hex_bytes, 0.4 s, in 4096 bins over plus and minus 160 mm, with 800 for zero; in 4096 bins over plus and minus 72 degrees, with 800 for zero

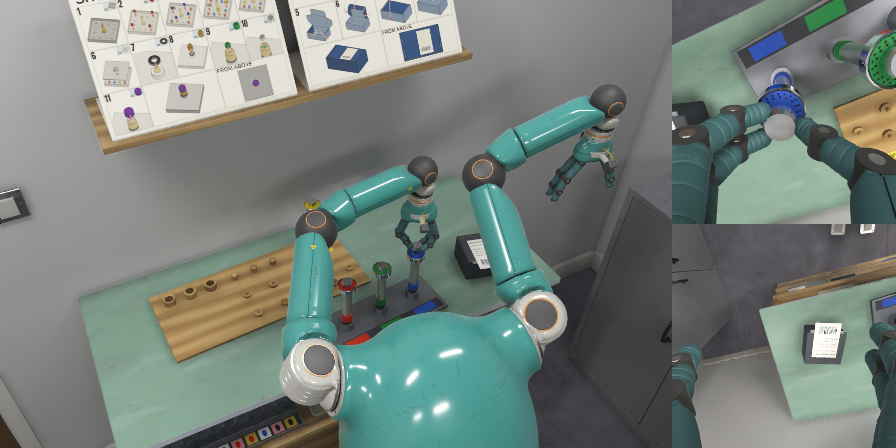R 568 970 1204, 0 100 0, -97 0 -26, 126, tips 0 -75 146, 12 74 147, -12 74 147. L 195 1166 1222, 1 100 1, -100 1 -3, 16, tips 0 16 145, 12 -18 146, -12 -17 146. Base. Camera 1376, -1 67 74, 100 1 0

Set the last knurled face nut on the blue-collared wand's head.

8008008008008008000008008008008008008008008008007E87FA859800800800FC0800800800800800800800800800800800800
